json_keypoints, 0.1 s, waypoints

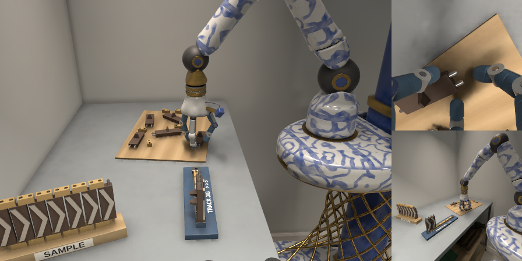R 454 -91 884, 0 0 -100, 100 6 0, 44, tips 0 -30 146, 26 15 146, -26 15 146. Base. Camera 678 843 1375, -21 -88 -43, -97 24 -1
{"arm": {"points": [454.2, -91.1, 1004.1, 422.5, -93.1, 884.1, 485.9, -89.0, 884.1], "thumb": [0.0, -29.7, 146.3], "index": [25.7, 14.6, 146.2], "middle": [-25.9, 15.1, 146.2]}, "base": [0.0, 0.0, 0.000]}

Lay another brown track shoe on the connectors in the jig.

{"arm": {"points": [453.3, -90.0, 994.3, 421.8, -92.5, 874.3, 485.3, -88.2, 874.4], "thumb": [0.0, -29.8, 146.3], "index": [25.7, 14.8, 146.1], "middle": [-26.0, 15.1, 146.1]}, "base": [0.5, -0.8, 0.000]}
